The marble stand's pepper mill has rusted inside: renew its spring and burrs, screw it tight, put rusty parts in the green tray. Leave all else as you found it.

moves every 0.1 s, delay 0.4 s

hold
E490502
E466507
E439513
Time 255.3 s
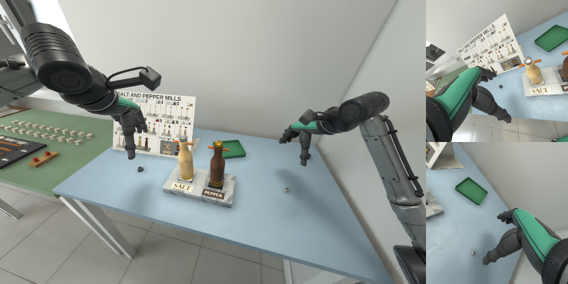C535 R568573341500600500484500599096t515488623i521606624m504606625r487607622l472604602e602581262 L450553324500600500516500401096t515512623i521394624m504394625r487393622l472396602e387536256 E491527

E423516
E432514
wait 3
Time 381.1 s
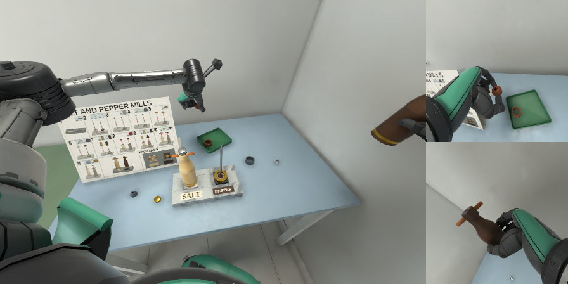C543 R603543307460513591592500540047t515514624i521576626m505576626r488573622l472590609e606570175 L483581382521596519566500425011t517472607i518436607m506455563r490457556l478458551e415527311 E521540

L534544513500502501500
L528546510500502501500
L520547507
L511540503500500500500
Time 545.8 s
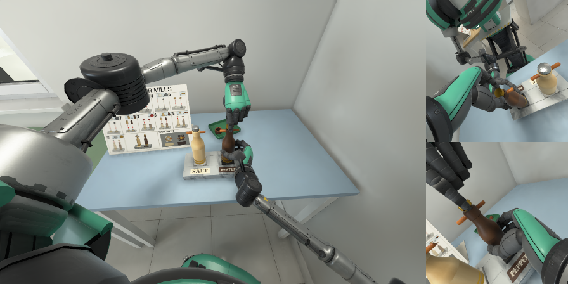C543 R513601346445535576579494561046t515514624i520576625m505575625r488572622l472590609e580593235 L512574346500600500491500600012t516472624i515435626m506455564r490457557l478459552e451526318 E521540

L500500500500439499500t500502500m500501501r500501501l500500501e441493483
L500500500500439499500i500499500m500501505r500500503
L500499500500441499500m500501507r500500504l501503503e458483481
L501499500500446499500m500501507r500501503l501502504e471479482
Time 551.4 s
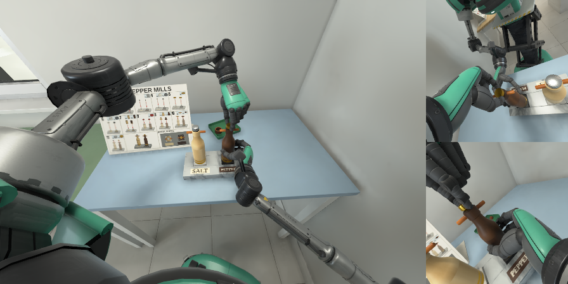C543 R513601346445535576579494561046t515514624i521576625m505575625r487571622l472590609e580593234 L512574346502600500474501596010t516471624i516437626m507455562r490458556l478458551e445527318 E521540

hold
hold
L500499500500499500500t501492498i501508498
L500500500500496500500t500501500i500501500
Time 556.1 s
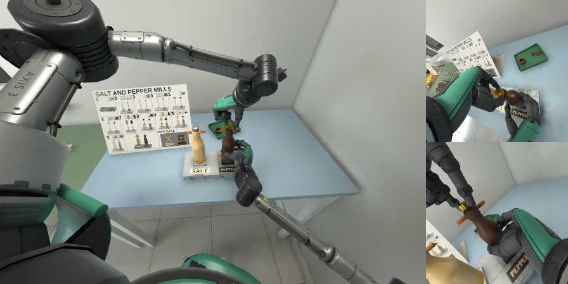C543 R513601346445535576579494561046t515514624i521576625m505575625r487572622l472590609e580593235 L512574346500600500558501419010t516471624i516437626m506456568r490460560l479461554e444507314 E521540

L500500499500539500500m500499498r500499499l500499499
L500500500500540499500
L500500500500540499500e471511491
L500500500500539499500r499499499
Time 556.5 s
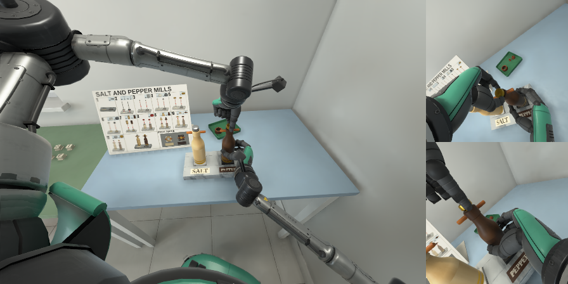C543 R513601346445535576579494561046t515514624i521576625m505575625r487572622l472590609e580593235 L512574346500600500508500400010t516471624i516437626m506456565r490459557l478459552e430507312 E521540

L501499499500539500500
L501499500500540499500
L500500500500540499500
L500500501500540499500
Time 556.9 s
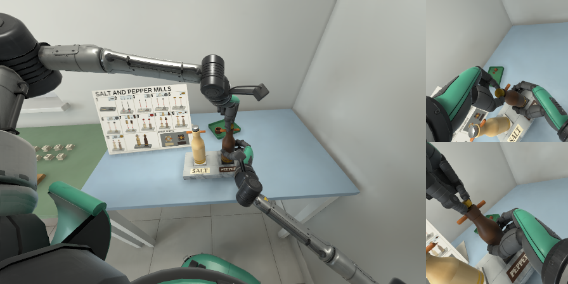C543 R513601346445535576579494561046t515514624i521576625m505575625r487572622l472590609e580593235 L512574346500600500455500411010t516471624i516437626m506455563r490458556l478458551e417511309 E521540

L500500500500540500500e504512505
L500500500500540500500
Rt497518497m500496499r501497499 L500499499500540500500
L500499499500540500500
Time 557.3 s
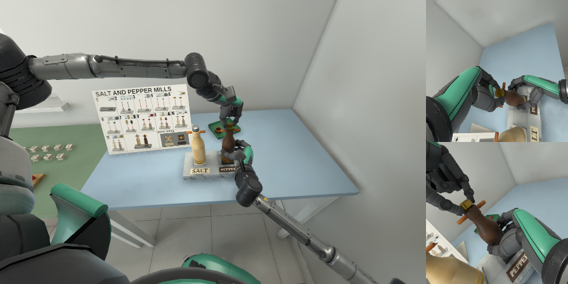C543 R513601345445535576579494561046t515514624i521576625m505575625r487572622l472590609e580593234 L512574346500600500415500448010t516471624i516438626m506455563r490458556l478458551e411516307 E521540

L500500499500540500500t498482494r500499500e525508513
L500500500500540500500
L500499500500540500500
L500499499500540500500
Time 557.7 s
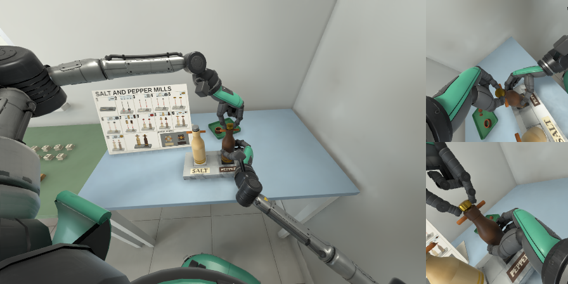C543 R513601345445535576579494561046t515514624i521576625m505575625r487571622l472590609e580593235 L512574346500600500400500500010t517471624i516438626m506455563r490458556l478458551e414521309 E521540

L500499499500540500500e538502510
L500499500500539500500
L500499500500532501500
L500500500500522501500
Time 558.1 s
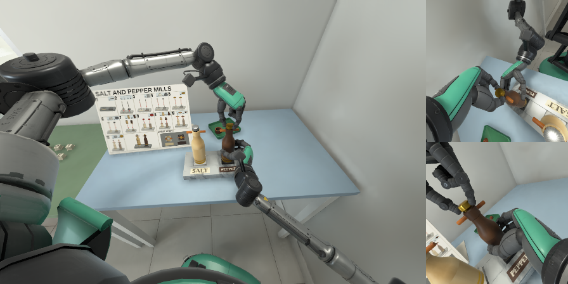C543 R513601345445535576579494561046t515514624i521576625m504575625r488571621l472590609e580593235 L512574346500600500415500553010t518471624i516438626m506455563r490457556l478458551e425525314 E521540

L500499500501516501500
L499499500501513500500
L499499500500513500500t495482494
Rt498518497r500499500 L500500500500513501500
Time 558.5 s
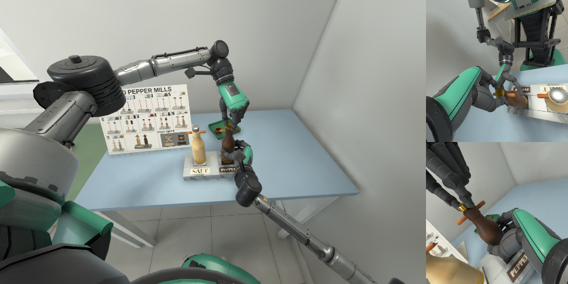C543 R513601346445535576579494561046t515514624i521575625m504575625r488571621l472590609e580593235 L512574346501600500452501588010t518471624i516438626m506455563r490457556l478458551e439527318 E521540

L500500500500512501500e513497500
L500499499500510501500
L500499500500509500500
L500499500501508500500
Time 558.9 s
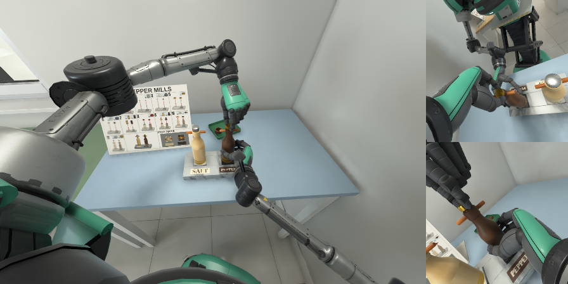C543 R513601346445535576579494561046t515514624i521576625m504575625r488571621l472590609e580593235 L512574346501600500470500595010t519471624i516437626m506455563r490457556l478458551e445527318 E521540

L499500500501508500500t494483494i503519493
L500499500500508500500
L500499500500498500500
hold
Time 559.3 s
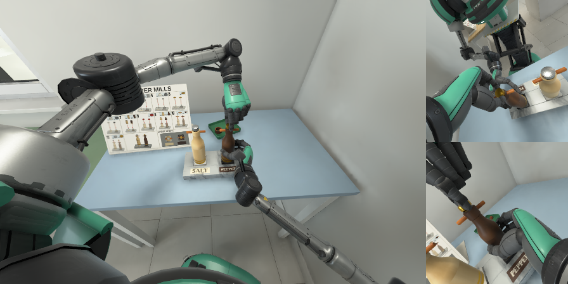C543 R513601346445535576579494561046t515514624i521576625m504575625r488572622l472590609e580593235 L512574345500600500484500599010t519471624i516437626m506455563r490457556l478458551e449526318 E521540

hold
hold
hold
Lt496488497i502513496
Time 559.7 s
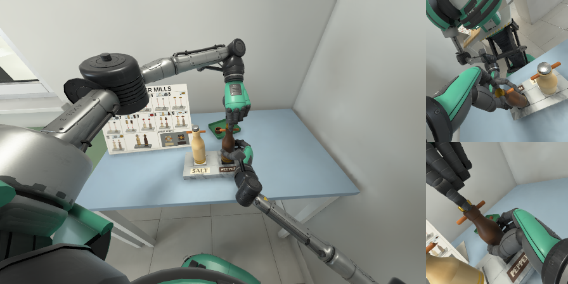C543 R513601346445535576579494561046t515514624i521576625m504575625r488572622l472590609e580593235 L512574346500600500491500600010t518471624i515438626m506455563r490457556l478458551e450526318 E521540

Lt499497499i501503499
Lt500501500i500499500
Lt500501500i500499500
Lt500502500i500499500
Lt500502500i500498500
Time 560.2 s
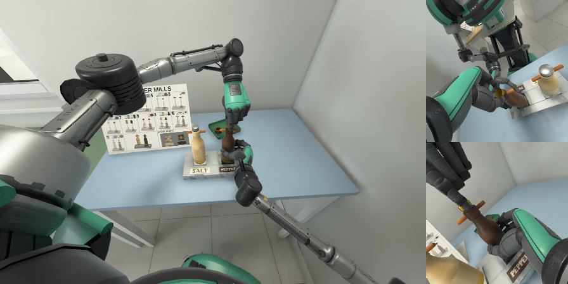C543 R513601346445535576579494561046t515514624i521576625m504575625r488572622l472590609e580593235 L512574346500600500488500599011t517472624i515437626m506455563r490457556l478458551e449526318 E521540

R500499500 Lt499506500i500492500m500500502r500501502l500501501
Lt499511500i500488499m500499504r500500504l501503503
Lt499511500i500488499m500501506r500502505l501502505
Lt499506500i500493500m500500506r500501503
Lm500501505r500503504l500500502
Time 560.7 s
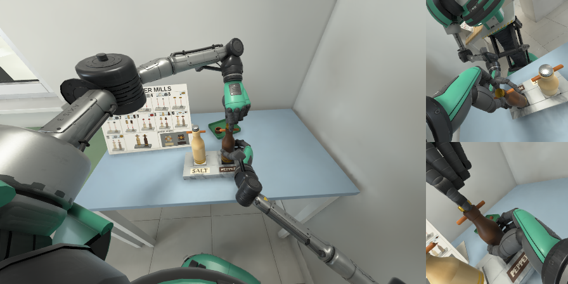C543 R513601346445535576579494561046t515514624i521576625m504575625r488572622l472590609e580593235 L512574346500600500488500599015t517474624i515434626m506455563r490457556l478458551e449526318 E521540

Lm500501505r500502504l500500502
hold
Lt499500500l501500502
L500497500r500499501
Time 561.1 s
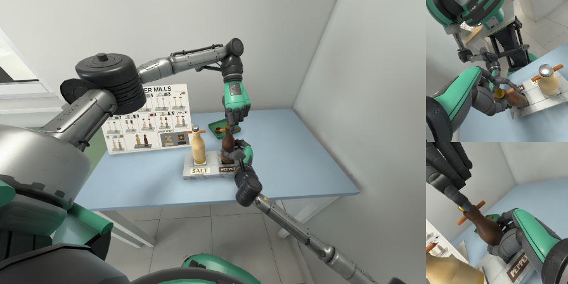C543 R513601346445535576579494561046t515514624i521576625m504575625r488572622l472590609e580593235 L512574346500600500488500599032t516485624i515421625m506455569r490459561l479461555e449526318 E521540

L500488499r500499501l500500502
L499476498
L495463493l500500501
L489455487e484479497
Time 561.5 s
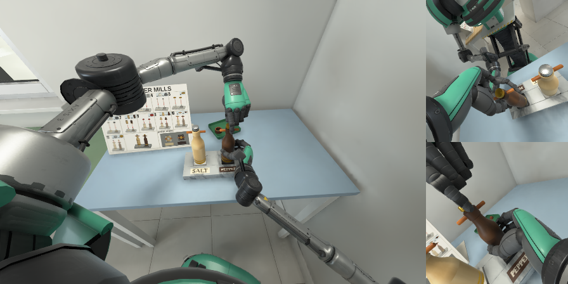C543 R513601346445535576579494561046t515514624i521576625m504575625r488572622l472590609e580593235 L512574346500600500488500599032t515485624i515420626m506456574r490461565l478461558e449526318 E521540

L482453481e474478495
L479459478e472482494
L482469480
L487479486
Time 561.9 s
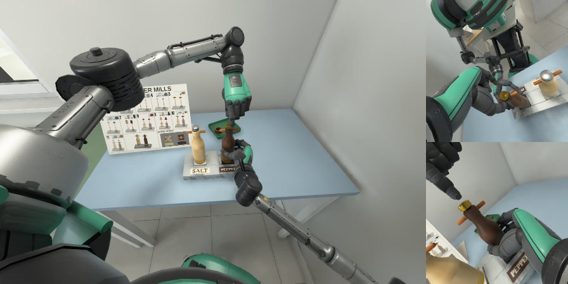C544 R513601346445535576579494561046t515514624i521576625m504575625r488572622l472590609e580593234 L511565344501600500488500599032t515486624i515420626m506456574r490460566l478461559e448523318 E521540

L494490493
L499497498
hold
hold
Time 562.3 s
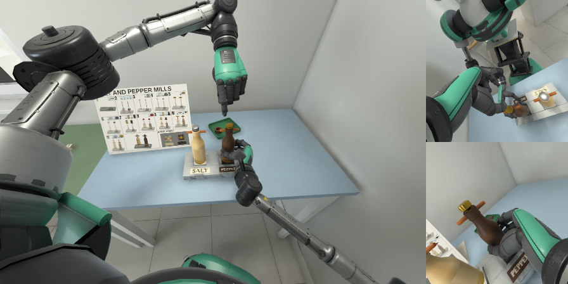C543 R513601346445535576579494561046t514514624i521576625m504575625r488572622l472590609e580593235 L504549337501600501488499599032t515486624i515420626m506456574r490460566l478461559e438516316 E521540

Rt499519497i500488498r500498499
R500502499t501533492i500481495m500491498r500496499l500499500
R500505500t504549483i500472492m500487497r500494499l500498501
R500507500t504549481i499472491m500486496l500498501
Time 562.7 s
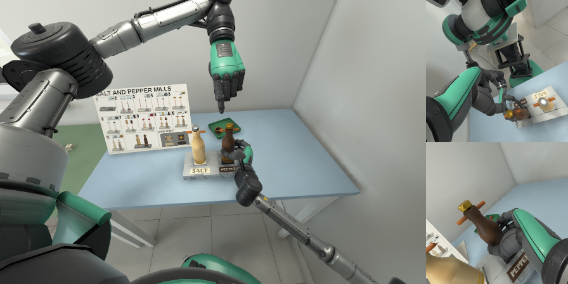C543 R513601346445535576579494561046t515514624i521576625m504575625r488572622l472590609e580593235 L502546335500600501488499599032t515486624i515420626m506456574r490460566l478461559e436515315 E521540

R500508500t503550481i499470491m500485496l500497501
R500508500r501494499l500499500
R500509500
R500509500
R500509500
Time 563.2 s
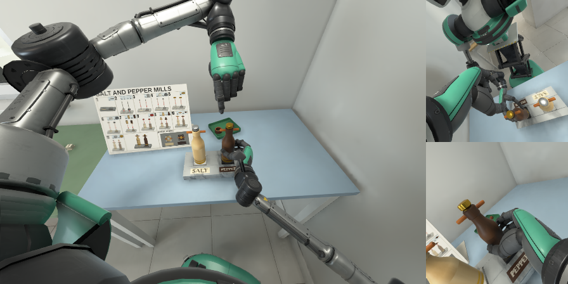C543 R513601346444534576579494561045t516515624i522576625m504575625r487571621l472588609e580593235 L502546335500600501488500599032t515486624i515420626m506456574r490460566l478461559e436515316 E521540

R500510500
Rt499549480i496469490
hold
R499510501
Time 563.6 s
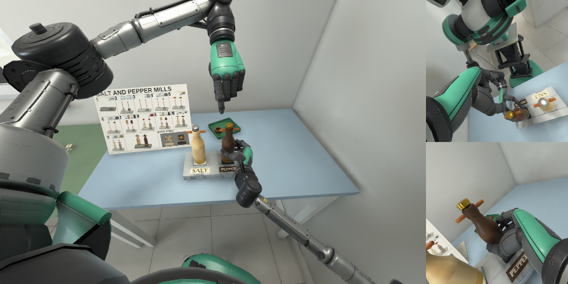C543 R513602346444534576579494561045t518516624i524576626m504575625r488571621l473584611e579594234 L502546335500600501488499599032t515486624i515420626m506456574r490460566l478461559e436515316 E521540

hold
R500510501t497548481
hold
hold
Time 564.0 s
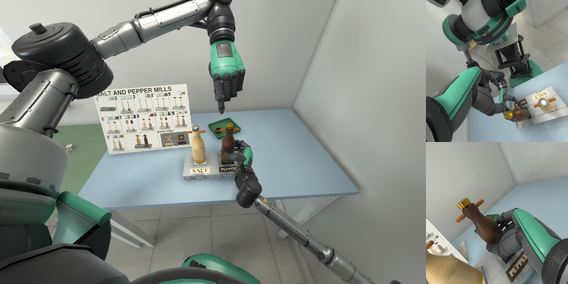C543 R513602346444533576579493561044t519516624i522576626m504575625r488571621l473584611e579594234 L502546335500600501488499599032t515486624i515420626m506456574r490460566l478461559e436515316 E521540

R500508501t501534490i499481495m500490497r500496499l500503499
R500505501t500508499i500495499m500497499r500499500l500501500
R500504501t500499500i500501500m500501500r500501500
R499502501t499499500i500501500m500501500r500502500l499502500
R499500501t498499500i500502500m500502500r500502500l500502499
Rt499499500i500502500m500503500r500503500l500503499
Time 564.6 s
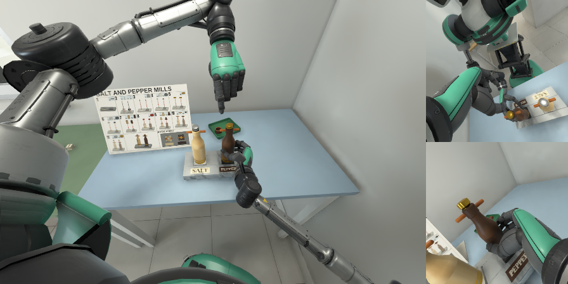C543 R513602346444534576579493561045t519516624i522576625m504575625r488571621l473584611e579594234 L502546335500600501488499599032t515486624i515420626m506456574r490460566l478461559e436515316 E521540

Rt498494500i500506500m500506500r500509500l499509497
R501499498t497490499i499511500m500511500r500514500l500511496
R506499493t497488500i499514500m500514500r500517500l499514494
R511499486t498487500i500516500m500516500r500516500l500511496
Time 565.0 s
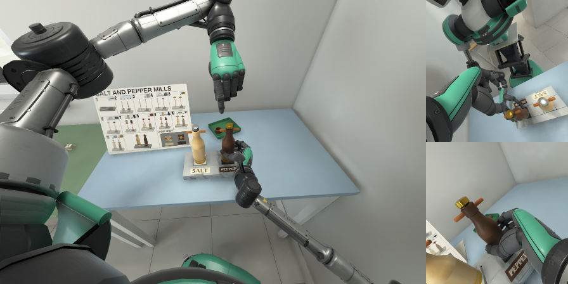C544 R513603345445535576579494561051t519512624i522579625m504577625r488573621l473584611e579594234 L502546335500600500488500599032t515486624i515420626m506456574r490460566l478461559e436515315 E521540

R519498477i500511500r500512500e521497480
R525495469i500504500l499508496e528494473
R529491465i500499500l499506497e533490469
R530487464e533487467
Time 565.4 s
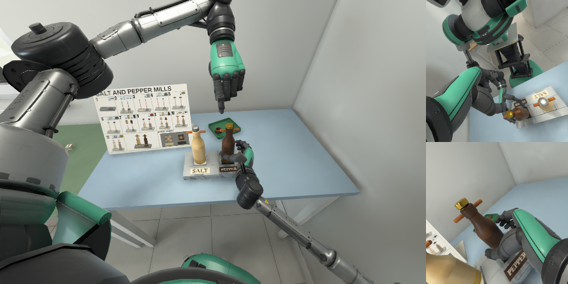C544 R514602344445535576579494561076t516501624i521593626m504591626r488590622l473594607e580594233 L502546335500600500488500599032t515486624i515420626m506456574r490460566l478461559e436515315 E521540

R528482466e531484469
R525480469e528482471
R520483476e522483478
R514488483l500499501
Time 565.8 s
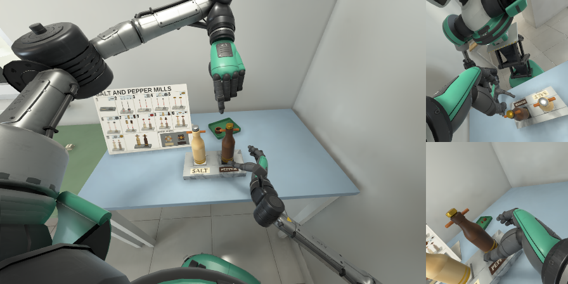C543 R524600332445535576579494561090t515494624i521599626m504599625r488599622l472604603e590592223 L502546335500600500488500599032t515486624i515420626m506456574r490460566l478461559e436515316 E521540

R507493491l500498501
Rl500497502
Rl500497502
hold
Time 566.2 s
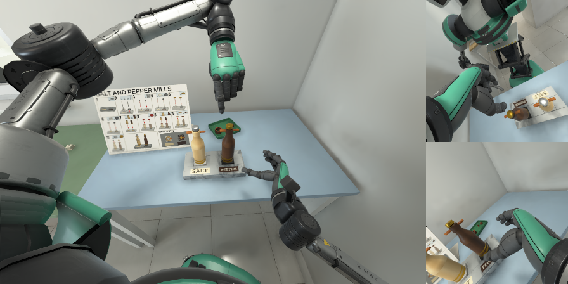C543 R534593320445535576579494560090t515494624i521599626m504599625r488599622l472604602e601585212 L502546335500600500488500599032t515486624i515420626m506456574r490460566l478461559e436515316 E521540

hold
hold
hold
hold
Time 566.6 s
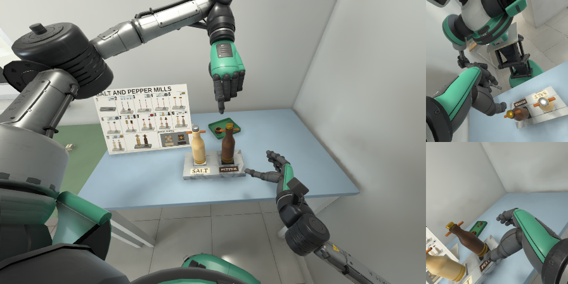C543 R535592319445535576579494561090t515494624i521599626m504599625r488599622l472601604e603583209 L502547335500600500488500599032t515486624i515420626m506456574r490460566l478461559e436515316 E521540

R500500500
hold
hold
hold
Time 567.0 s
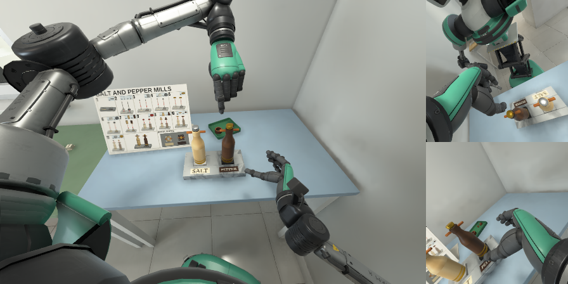C543 R535592319445535576579494561090t515494624i521599626m504599625r488599622l472600605e603583209 L502547335500600500488500599032t515486624i515420626m506456574r490460566l478461559e436515316 E521540

hold
hold
hold
hold
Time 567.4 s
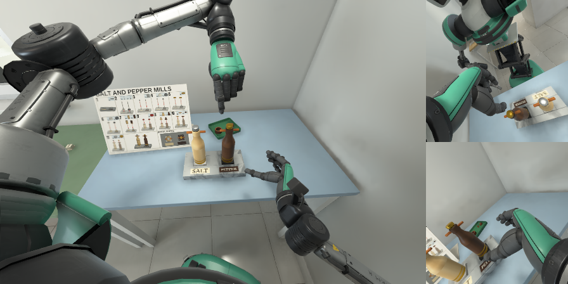C543 R535592319445535576579494561090t515494624i521599626m504599625r488599622l472600605e603583209 L502547335500600500488500599032t515486624i515420626m506456574r490460566l478461559e436515316 E521540

done
